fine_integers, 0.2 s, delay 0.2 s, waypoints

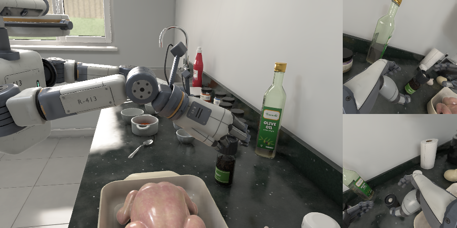R 709 -82 156, 26 71 -66, 94 -35 -1, 70, tips 15 4 125, 24 89 125, 6 89 125, -10 40 66, -22 39 60. L 687 48 86, 27 -88 -40, -96 -29 0, 78, tips 15 0 124, 21 -93 126, 4 -94 125, -12 -94 122, -27 -95 107. Camera 731 -617 388, -25 91 -35, 96 27 3
70921,-8202,15570,-20562,-14145,-9194,6975,1490,432,12461,2358,8905,12547,596,8910,12537,-1019,4017,6600,-2170,3934,5959,68672,4841,8627,17628,-13066,11577,7840,1510,-16,12430,2099,-9326,12569,405,-9385,12533,-1246,-9377,12171,-2740,-9500,10686

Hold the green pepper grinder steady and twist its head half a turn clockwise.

70897,-8208,15582,-20626,-14236,-9166,7010,1502,400,12460,2355,8923,12546,596,8927,12539,-1037,4041,6589,-2069,3949,5924,70544,3303,7413,17220,-12508,12164,7799,1518,-69,12447,2110,-9366,12523,400,-9312,12537,-1249,-9359,12172,-2724,-9525,10750
